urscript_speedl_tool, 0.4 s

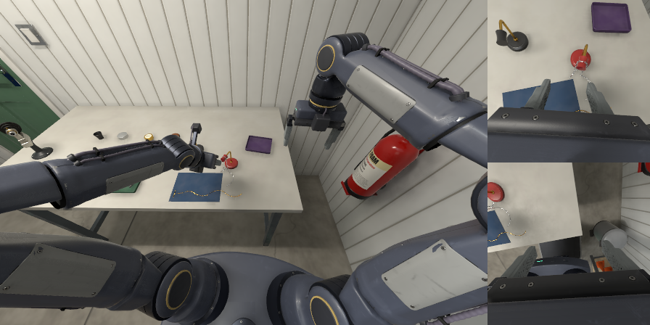R 186 327 357, 0 100 0, 99 0 -12, 110. L -127 467 408, 18 80 57, 96 -1 -29, 60. Camera 600, 0 76 65, 100 0 0

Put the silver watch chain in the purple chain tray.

speedl(in_tool([0.000, 0.000, 0.001, 0.00, 0.00, 0.00]), a=5) # right
rq_move(0) # right
speedl(in_tool([-0.028, 0.054, 0.079, -0.03, 0.22, 0.07]), a=5) # left
rq_move(116) # left
